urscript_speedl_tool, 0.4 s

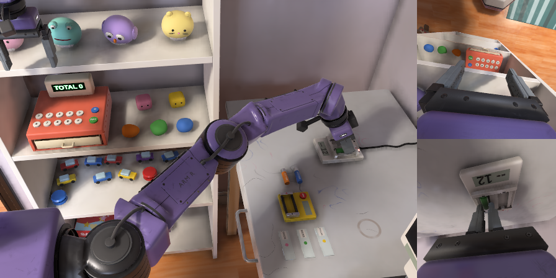R 381 786 755, 47 88 4, -9 0 100, 13. L -417 508 766, 0 100 0, -99 0 -11, 94. Camera 1586, -1 71 71, 100 1 0

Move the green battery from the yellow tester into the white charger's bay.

speedl(in_tool([-0.009, 0.001, -0.017, 0.00, 0.00, -0.01]), a=5) # right
rq_move(255) # right
speedl(in_tool([0.000, 0.000, 0.000, 0.00, 0.00, 0.00]), a=5) # left
rq_move(0) # left
